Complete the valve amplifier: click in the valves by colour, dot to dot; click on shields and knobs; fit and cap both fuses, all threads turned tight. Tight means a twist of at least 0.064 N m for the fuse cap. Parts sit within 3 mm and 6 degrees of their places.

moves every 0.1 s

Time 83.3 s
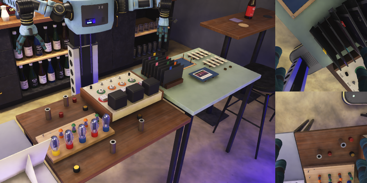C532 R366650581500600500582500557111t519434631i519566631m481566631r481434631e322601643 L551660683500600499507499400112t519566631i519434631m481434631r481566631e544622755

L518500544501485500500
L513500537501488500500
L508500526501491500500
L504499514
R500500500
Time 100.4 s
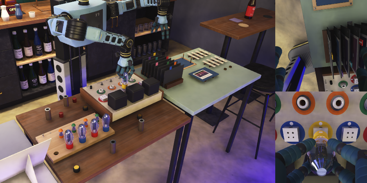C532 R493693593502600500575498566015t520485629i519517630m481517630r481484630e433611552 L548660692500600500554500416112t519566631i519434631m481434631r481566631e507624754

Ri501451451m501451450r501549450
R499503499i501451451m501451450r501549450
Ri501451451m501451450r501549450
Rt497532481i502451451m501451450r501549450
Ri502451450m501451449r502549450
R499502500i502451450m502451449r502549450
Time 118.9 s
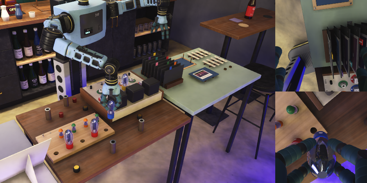C532 R479691519500600500600500506015t520486629i519517630m481518630r481483630e407617539 L547660692500600500554500416112t519566631i519434631m481434631r481566631e507624754

R534440536500489500500
R533445544500488500500
R533449550501487500500
R532454555501486500500e528479514
R531459559501486500500e529478517
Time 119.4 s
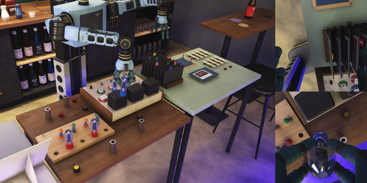C532 R492669535500600500598500521015t520486629i519517630m481518630r481483630e417608544 L547660692500600500554500416112t519566631i519434631m481434631r481566631e507624754

R530466563500487500500t497535476m500449450
R528473566500487500500
R526481570500487500500
R524490572501487500500e532492522
R521502573501487499500e531495522
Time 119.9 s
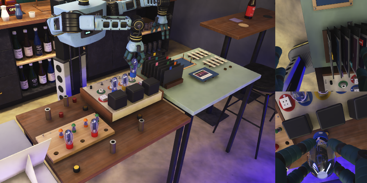C532 R505657567499600499591501542015t520486629i519517630m481518630r481483630e430602553 L548660692500600500554500416112t519566631i519434631m481434631r481566631e507624754

R518513572501487499500e531500522
R512527568501486499500e530507520
R507540563501486500500e527513517
R500552554501488500500e523519513
R496558545501490499500e520522510
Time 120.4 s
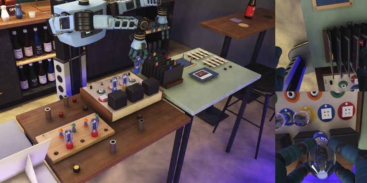C532 R510669595499600500581501559015t520486629i519517630m481518630r481483630e441604562 L548660692500600500554500416112t519566631i519434631m481434631r481566631e507624754

R492557533501492499500e515523506
R491550523e511520504
R493533513
R495517506
hold
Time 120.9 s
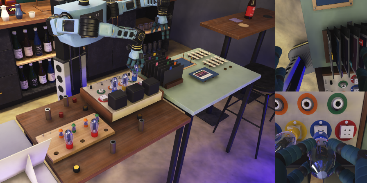C532 R507686605500600500576500564015t520486629i519517630m481518630r481483630e446611564 L548660692500600500554500416112t519566631i519434631m481434631r481566631e507624754

hold
hold
R499499499
R498503499500499499500t498535477i501449449m501449450r501550451
R497510499499499497500
R497515500499499497500
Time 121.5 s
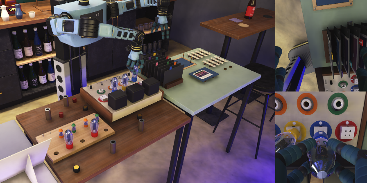C532 R507689605501600500576499565015t520485629i519517630m481518630r481483630e446612563 L548660692500600500554500416112t519566631i519434631m481434631r481566631e507624754

R497516500500499498500
R498514500
R498512500
R499509500
R499505500500500499500
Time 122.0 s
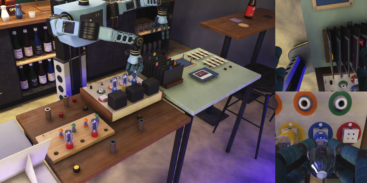C532 R507694605503600500575498566015t520485629i519517630m481518630r481483630e446614563 L548660692500600500554500416112t519566631i519434631m481434631r481566631e507624754

Ri501449448m501449449r501550450
hold
hold
R499505499
R499510499i501449449m501449449r501550450
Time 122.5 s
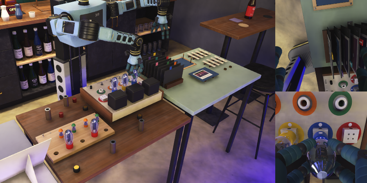C532 R507695605503600500575497566015t520485629i519517630m481518630r481483630e446615563 L548660692500600500554500416112t519566631i519434631m481434631r481566631e508624754

R498513499
R498514500t497534478i501449449m501449449r501550450
R499514499i501449449m501449449r501550451
R499511499t498536474i500449450m500449451
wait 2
R499503499
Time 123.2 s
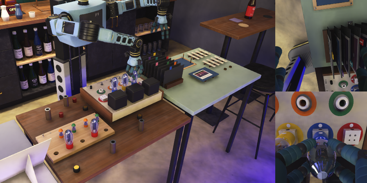C532 R507697605504600500576497565015t520486628i519517630m481518630r481483630e446616563 L547660692500600500554500416112t519566631i519434631m481434631r481566631e508624754

R499498499
R499497500
hold
hold
hold
